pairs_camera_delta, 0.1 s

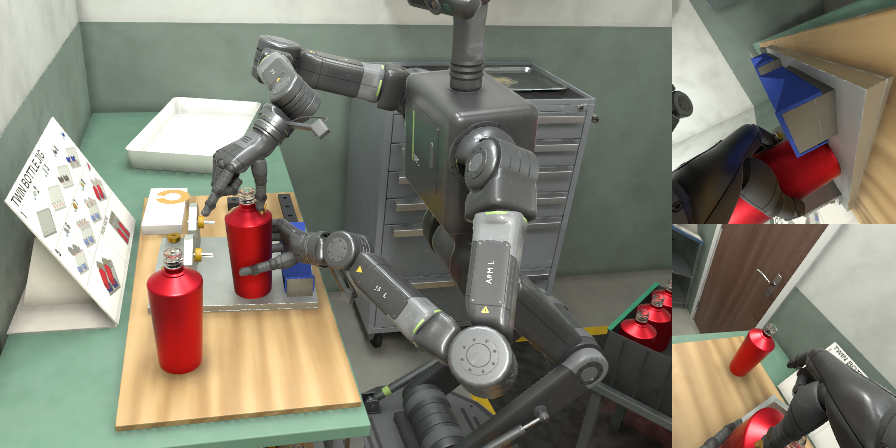R -178 -29 1187, -20 92 33, -73 9 -68, 70, tips 13 -10 123, 15 106 124, 6 44 74, -10 40 66, -22 39 59. L -169 68 1293, -96 27 5, 7 44 -90, 73, tips 14 0 125, 21 -92 128, 4 -84 126, -13 -86 122, -27 -98 106. Base. Camera 762, 5 -89 -46

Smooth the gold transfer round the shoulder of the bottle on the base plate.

R: position x=+1 y=-7 z=-4 rotation rx=-0.2 ry=-0.3 rz=+0.2 grip=-2 thumb thumb_x=-1 thumb_y=+2 thumb_z=+0 index index_x=+0 index_y=+0 index_z=+0 middle middle_x=+0 middle_y=+0 middle_z=+0 ring ring_x=+0 ring_y=+0 ring_z=+0 little little_x=+0 little_y=+0 little_z=+0 | L: position x=+1 y=-1 z=+0 rotation rx=+0.1 ry=-0.1 rz=+0.1 grip=-15 thumb thumb_x=+1 thumb_y=-53 thumb_z=-9 index index_x=-1 index_y=+28 index_z=+0 middle middle_x=+0 middle_y=+19 middle_z=-5 ring ring_x=+0 ring_y=-2 ring_z=+0 little little_x=-2 little_y=+1 little_z=+0 | base forward=+0 left=+0 turn_left=+0.0
